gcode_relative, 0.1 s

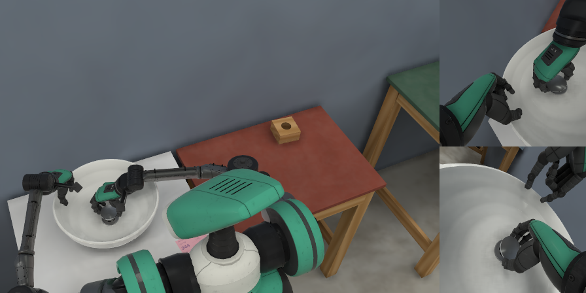R 530 190 66, 0 0 -100, 56 83 0, 52, tips 15 12 124, 21 79 125, 5 79 126, -13 73 122, -27 75 109. L 569 299 164, -1 -1 -100, -86 51 0, 23, tips 15 -20 124, 16 -74 126, 6 -44 74, -10 -41 66, -21 -39 60. Base. Camera -467 307 1470, 60 -31 -74, -41 -91 5

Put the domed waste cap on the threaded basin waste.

T1 G91 G1 X-0.9 Y0.0 Z-0.4 A0.0 B0.0 C0.0 S37.3
T2 G91 G1 X0.0 Y0.0 Z0.0 A0.0 B0.0 C0.0 S23.3
